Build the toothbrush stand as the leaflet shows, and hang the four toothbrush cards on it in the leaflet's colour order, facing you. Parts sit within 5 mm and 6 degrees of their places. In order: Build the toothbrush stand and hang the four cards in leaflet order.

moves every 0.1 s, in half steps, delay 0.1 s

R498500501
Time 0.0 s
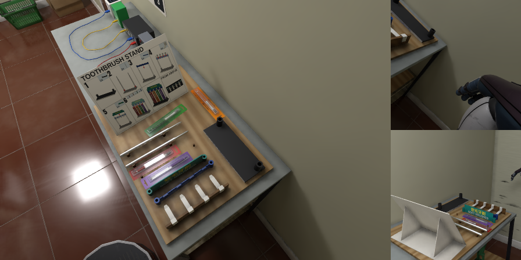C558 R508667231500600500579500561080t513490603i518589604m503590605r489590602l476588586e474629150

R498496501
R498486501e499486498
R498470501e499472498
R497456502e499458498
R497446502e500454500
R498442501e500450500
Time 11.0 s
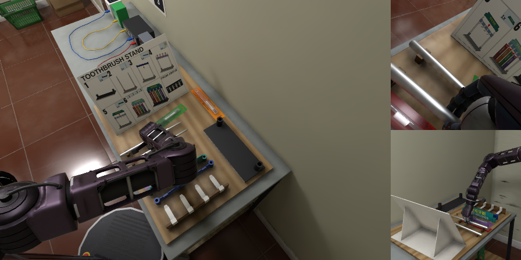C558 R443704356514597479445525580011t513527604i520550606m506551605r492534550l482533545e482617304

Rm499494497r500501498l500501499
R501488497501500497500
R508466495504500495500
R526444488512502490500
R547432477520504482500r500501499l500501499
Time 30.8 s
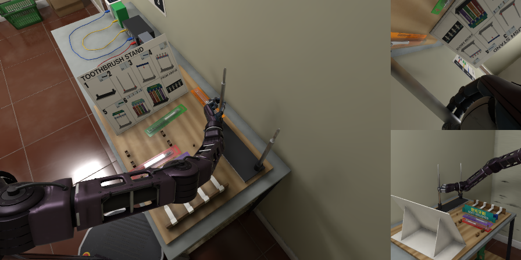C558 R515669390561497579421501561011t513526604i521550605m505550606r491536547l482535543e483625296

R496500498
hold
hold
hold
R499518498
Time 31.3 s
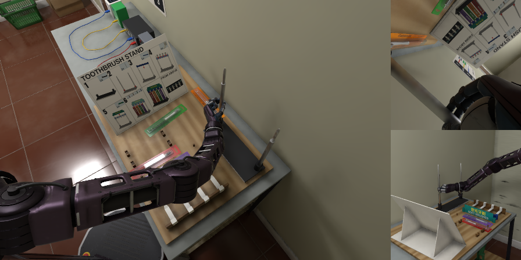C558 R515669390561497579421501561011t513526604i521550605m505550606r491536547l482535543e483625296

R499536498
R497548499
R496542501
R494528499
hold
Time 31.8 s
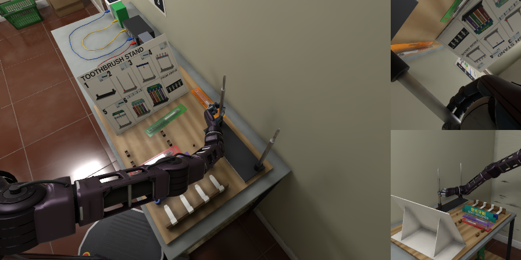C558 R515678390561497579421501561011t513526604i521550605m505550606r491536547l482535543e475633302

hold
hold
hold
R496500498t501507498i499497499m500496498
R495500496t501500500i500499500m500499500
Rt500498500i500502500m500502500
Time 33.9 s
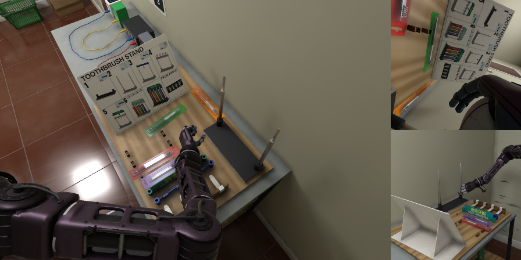C558 R491672353557549566425498567032t512517604i520562605m505562605r491534556l482533550e493604260

R463538424471510529500
R463552421471512529500
R465566420474516526500
R467574424475516524500
R472574432479516519500
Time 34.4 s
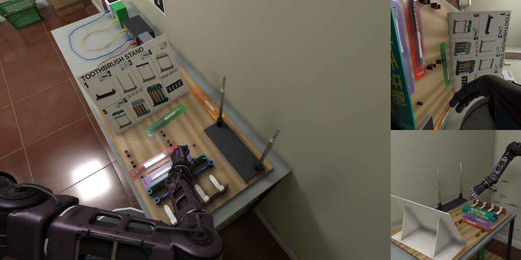C558 R483684334549574547433498574032t512517604i520562605m505562605r491534556l482532550e493602255

R479568442482514516500
R484554458489512512500
R488540470491508508500
R494522483
R496508493497502502500
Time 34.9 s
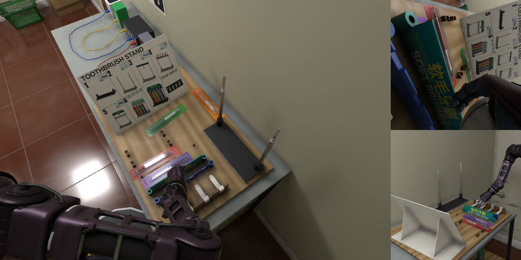C558 R479698322544583533441500580032t512517604i520562605m505562605r491534556l482532550e492606256

R497500499498500501500
hold
hold
R498514504t500504500i500496500m500495500
R499530506
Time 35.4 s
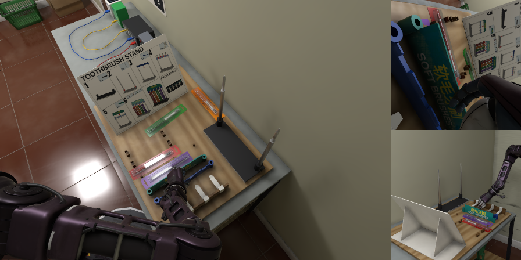C558 R478698321544584532441500580032t512517604i520561605m505562605r492534556l482532550e492606256

R499540506t500504500i500496500e499528524
R499538506t500503500i500499500m500498499r500500499l500500499
R498532504t501508498i500497499m500496498r500500498l500500498
R498528501t501513497i499494499m500493498r500500497l501500498
R497518499t501513497i499494499l501501498
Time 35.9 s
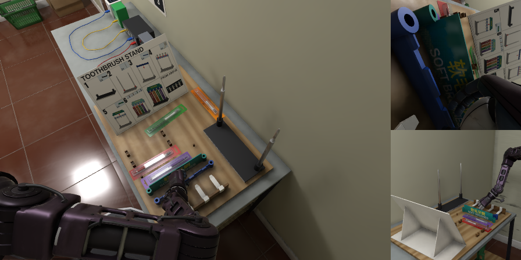C558 R478707322544584532441500580017t513525603i520556605m505555604r492534554l482533549e492612261

Rt501508498i500495499r500500498l501501498
Rt499489503i501504501m500506502r500500502l500500502
R498500501t499486503i501506501m500507502r500500502l500500501
Rl500500501
Rt500496501i500502501m500501501r500500501l500500501
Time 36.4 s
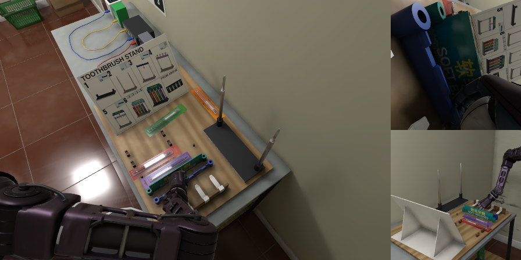C558 R478709322544584532441500580021t512522604i520556605m505557605r492534555l482533549e492613261

Rt500501500
Rm500499500
Rt500507500i500494500m500494500
Ri500493500
Rt500505500i500493500m500494500
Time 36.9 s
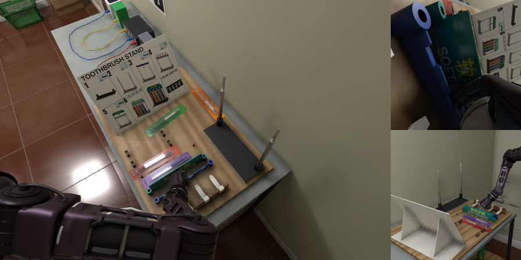C558 R478709322544584532441500580017t512524605i520554606m505554606r492534555l482533550e492613261

Rt500506499i500493499m500494499
Rt500505499i500493499m500494499
Rt500505500i500494500m500494500
Rt500502499i499499499m500499499
Rt501510497i498496498m499497498r500500499l500500499
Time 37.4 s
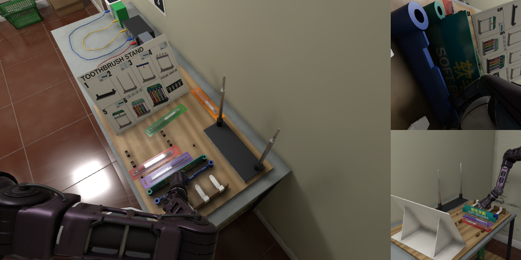C558 R478709322544584532441500580005t512529605i521546606m506547606r492534555l482533550e492613261

Rt502518493i498493496m499493496r500500497l500500498
Rt503520491i498490496m499491495l501500498
Rt503519492l501501498
Rt503519492i498489496m500490495r500500498l501501498
Rt502519492r500500498
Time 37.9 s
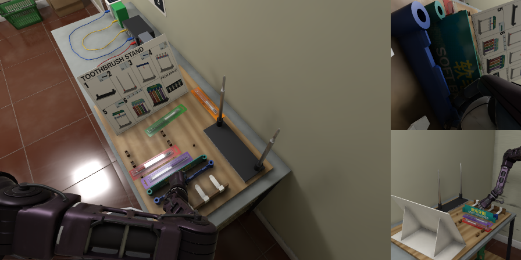C558 R479709322544584532441500580003t513531604i520547605m505547605r492534553l482533547e492613261

R498494501r500500498l500500498
R498488501
R498480501r500500498l500500498
R498476501
hold
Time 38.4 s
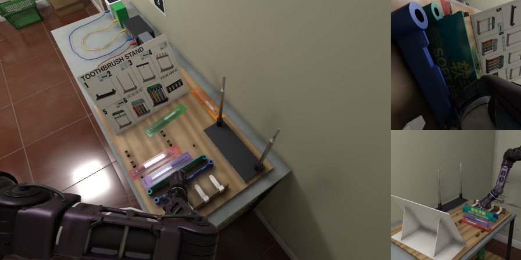C558 R479706322544584532441500581002t513531604i520546605m506547605r492534550l482534544e492611260

Rr500501498l500501499
hold
R498498501
hold
R498482501
R499462503
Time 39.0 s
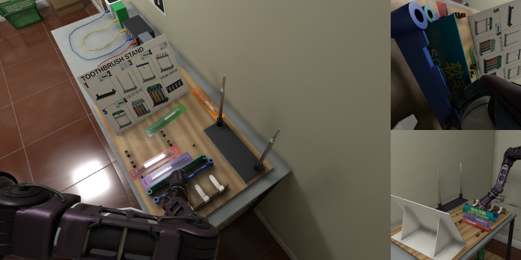C558 R479705322544584532441500580002t513531604i520546606m506547605r492535548l482535543e492610260

R511436517
R524420532
R532418541
R534422545
R527438537
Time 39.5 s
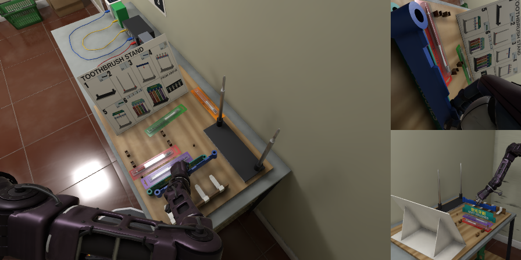C558 R483689328544584532441500580002t513531604i520546605m506547605r492535548l482535543e493600254

R520452530
R510470520
hold
hold
hold
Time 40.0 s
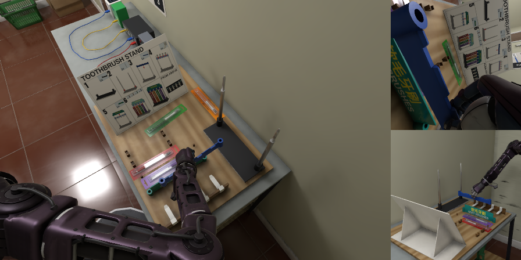C558 R487681333544584532441500580002t513531604i520546605m506547605r492535548l482535543e493598253

hold
hold
R498500501
hold
hold
R498500501
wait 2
R498496501
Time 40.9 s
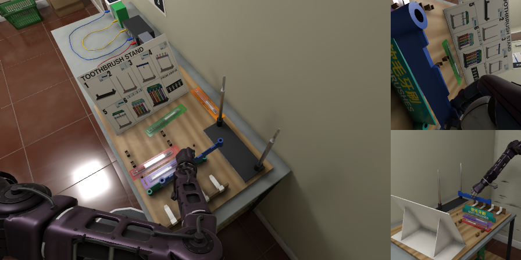C558 R487682333544584532441500580002t513531604i520546605m506547605r492535548l482535543e493598253

R498486501e500488500
R498470501e500472500
R498454501e499456498
R498442501e499448496
R497440502e499448496
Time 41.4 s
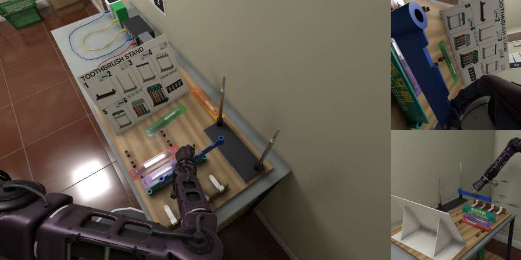C558 R488674333544584532441500580002t513531604i520546605m506547605r492535548l482535543e493591253

R498448501e499452498
R498454501t503519492m498490495r500501499e500454500
R498454501e500454500
R497454502e500454500
R498462501e501458504
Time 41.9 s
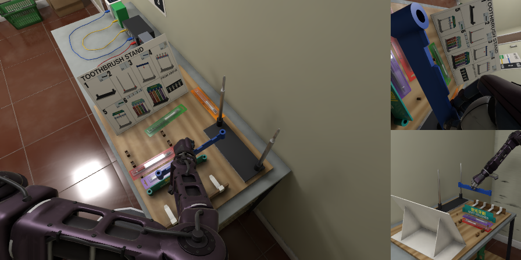C558 R487663333544584532441500580002t513531604i520546606m504546605r492536547l482535543e493580253

R498476501e502470506
hold
hold
hold
hold
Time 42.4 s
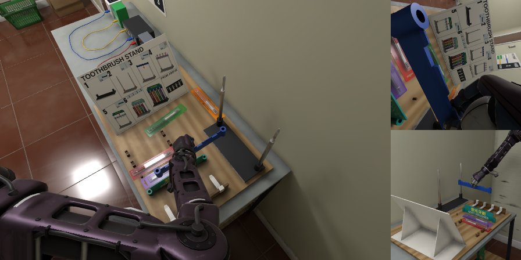C558 R488660333544584532441500580002t513531604i520546606m504546605r492536547l482535543e493576254

hold
B501501500
B505506500
B513515500
B521526500
B529535501
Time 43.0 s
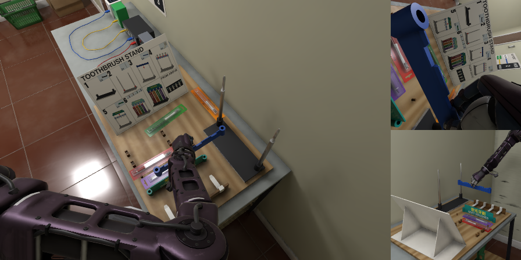C558 R485660336544584533441500580002t513531604i520546606m504546605r492536547l482535543e489576260

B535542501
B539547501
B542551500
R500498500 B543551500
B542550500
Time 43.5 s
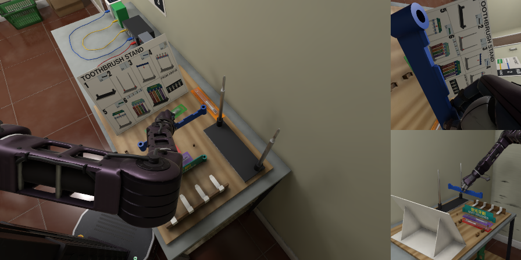C558 R467660362544584532440500580002t513531604i520546606m504546605r492536547l482535543e471576286

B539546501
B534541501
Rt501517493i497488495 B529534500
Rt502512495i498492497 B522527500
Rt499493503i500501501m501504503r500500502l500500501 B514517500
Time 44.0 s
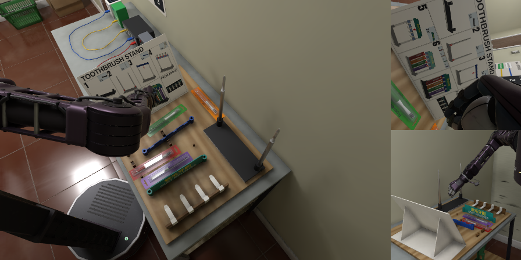C558 R451660386544584532440500580000t513539601i519543605m504541602r492536547l482535543e456576308

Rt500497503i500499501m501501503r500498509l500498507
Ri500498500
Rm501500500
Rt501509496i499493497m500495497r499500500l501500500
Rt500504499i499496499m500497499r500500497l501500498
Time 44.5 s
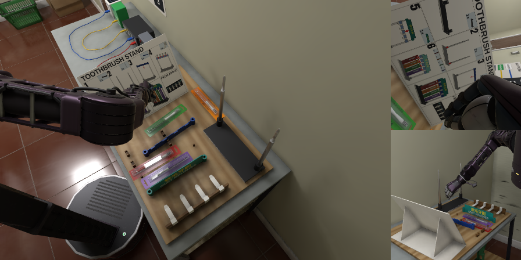C558 R450660388543584532440500580000t513535605i520543606m506542605r492534555l482533550e455576309

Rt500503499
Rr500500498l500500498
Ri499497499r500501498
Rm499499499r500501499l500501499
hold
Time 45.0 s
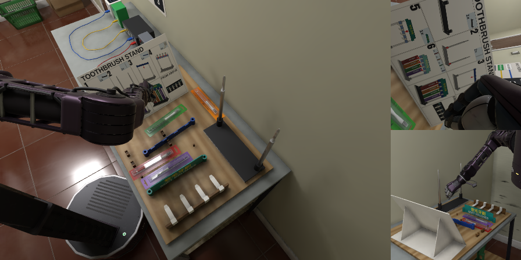C558 R449660389544584532440500580000t513535604i520542606m506541605r492534552l482533547e455576309

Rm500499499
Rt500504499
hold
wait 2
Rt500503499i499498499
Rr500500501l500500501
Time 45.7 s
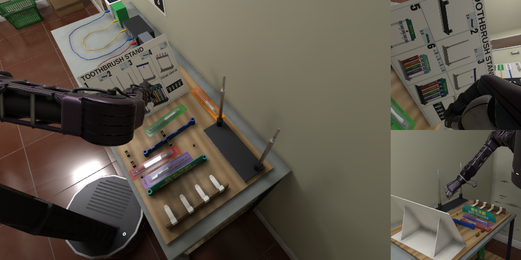C558 R449660389544584532440500580000t513535605i520542606m506542605r492534552l482534547e455576309

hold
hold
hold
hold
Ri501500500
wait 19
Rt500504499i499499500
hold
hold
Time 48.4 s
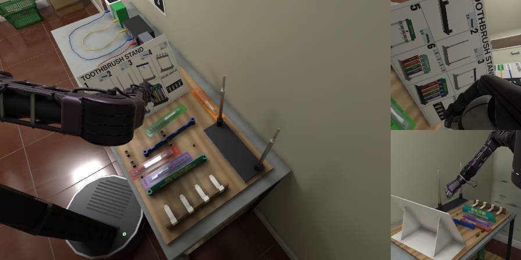C558 R449660389544584532440500580000t513535605i520542606m506542605r492534553l482534548e455576309

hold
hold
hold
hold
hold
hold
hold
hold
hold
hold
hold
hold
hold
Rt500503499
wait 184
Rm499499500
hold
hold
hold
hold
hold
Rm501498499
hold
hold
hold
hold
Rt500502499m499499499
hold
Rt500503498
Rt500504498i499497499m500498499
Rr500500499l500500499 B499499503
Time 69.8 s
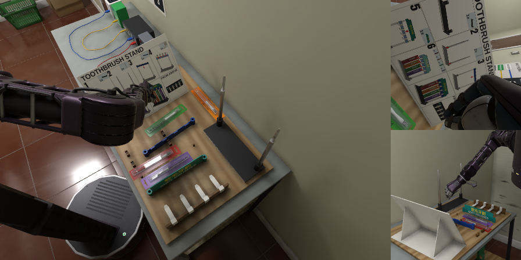C558 R449660389544584532440500580000t513535604i520542606m505541605r492534553l482534548e455576309

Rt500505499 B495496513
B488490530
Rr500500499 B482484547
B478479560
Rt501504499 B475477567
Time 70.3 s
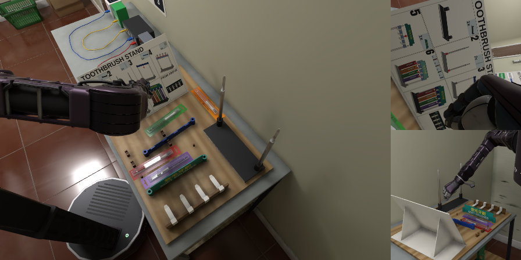C558 R444660395539584537431500572000t513536604i520542605m505541605r492534551l482534547e459576316

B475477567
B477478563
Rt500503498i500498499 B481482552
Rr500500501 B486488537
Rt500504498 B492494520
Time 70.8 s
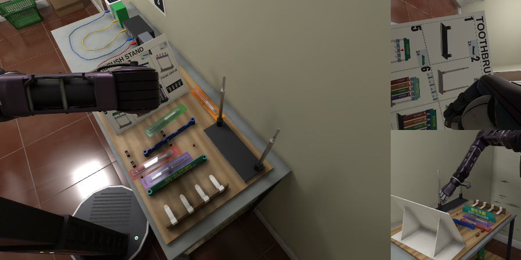C558 R434660401531584545418500557000t513535604i520542605m505541605r492534551l482534547e464576328

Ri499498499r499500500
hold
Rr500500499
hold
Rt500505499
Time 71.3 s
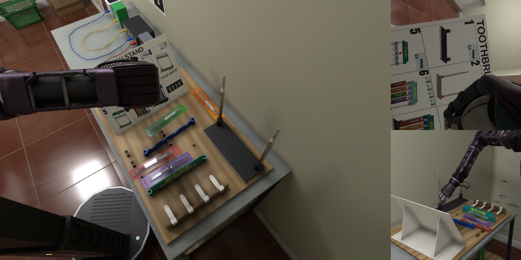C558 R433660402530584545417500556000t513535604i520542605m505541605r492534551l482534547e465576329

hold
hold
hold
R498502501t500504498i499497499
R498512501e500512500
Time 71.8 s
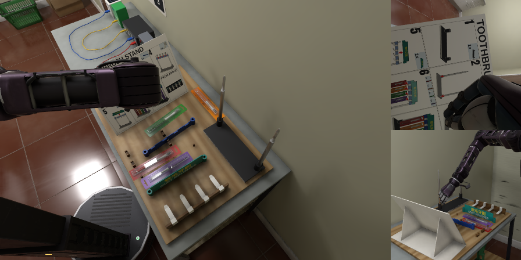C558 R433660402530584545417500556000t513536604i520542605m505541605r492534551l482534547e465576329

R497530499t500504499e500530500
R497546499e500546500
R497554499e500552500
R498550501e500550500
R498540501e501544497
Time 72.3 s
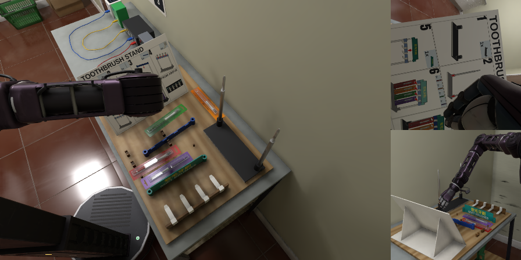C558 R433670402530584545417500556000t513536604i520542605m505541605r492534551l482534547e464586329

R498522501e501526497
R497506499
hold
Rt501504498
hold
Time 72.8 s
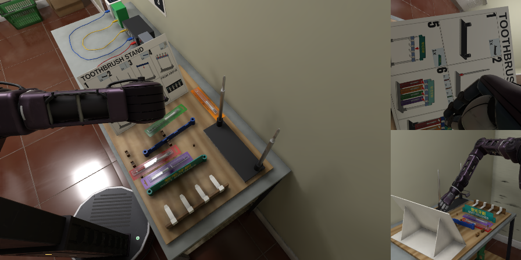C558 R433673402530584545417500556000t513536604i520542605m505541605r492534551l482534547e465589329

hold
R498496501t500502499i499498500m500500499
R498492501t500495501i501505501m500507501r500500501l501500501
Rt500485501i500514501m500516501r500500502l500500501
Rt500482500i501517500m500514500l500500502
R497498499t500486500i500515500m500513500r500500502
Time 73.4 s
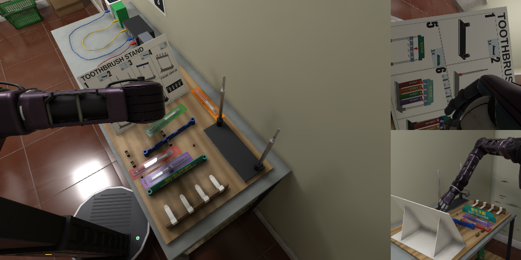C558 R433672402530584545417500556017t513524605i521554606m505554605r492534553l482534548e465589329

Rt499493500i499508499
Rr500500502l500500501
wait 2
Rl501499501
R503498508501502497500
R508498519503504493500
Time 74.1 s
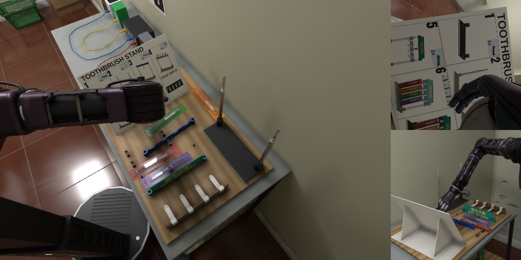C558 R433672402530584545417500556032t512517605i520562605m505561605r492534555l482533550e465589329

R516498532505506490500
R526496543506508487500
R534496552505512485500
R543496558505516482500e493524522
R545500559501520480500e491534523
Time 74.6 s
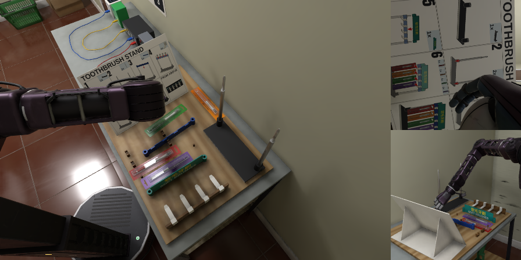C558 R439671411541579545421505561032t512517605i520562605m505561605r492534555l482533550e464592333

R551506553497524481500e490542521
R554512543491528482500e489542519
R557520529484528487500e487550516
R555528512477528491500e486550512
R553540489468528499500e483558504
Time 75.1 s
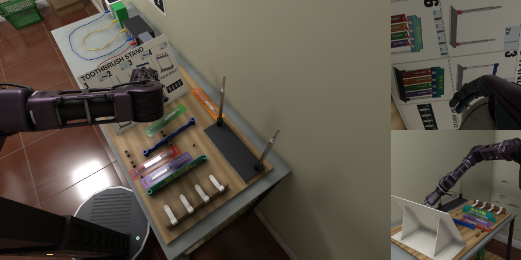C558 R453674421559575530437520575032t512517605i520562605m505561605r492534555l482533550e461603337

R544550469462526508500e482560495
R537560447458522520500e481562486
R525560431459518529500e482560476
R516560418461514540500e482558469
R504554411466510546500e482554464
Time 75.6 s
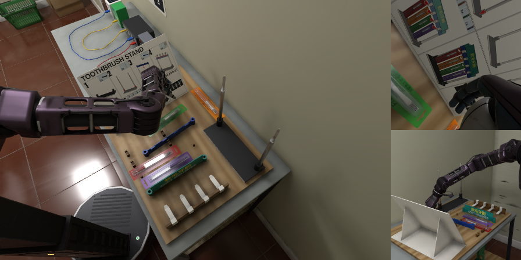C558 R462687410551586494447537576032t512517605i520562605m505561605r492534555l482533550e457617334

R499546410475506550500e483548459
R494536411484504553500e482542454
R495526415493504552500e484538453
R495516422501504549500e483532456
R497508433506506542500e485524459
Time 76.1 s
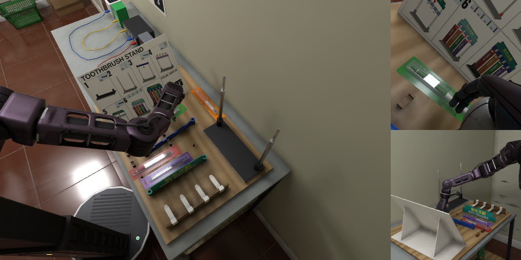C558 R461697388511597478437524574032t512517605i520562605m505561605r492534555l482533550e453626323

R501502442509506535500e489518464
R503498453511506528500e490514470
R503496465510504520500e492510477
R502496477508502512500
R500498488
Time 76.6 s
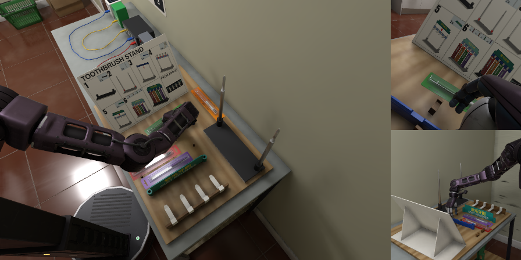C558 R461698376486598486436502577032t512517605i520562605m505561605r492534555l482533550e451629315

hold
R497500499498500501500
hold
hold
hold
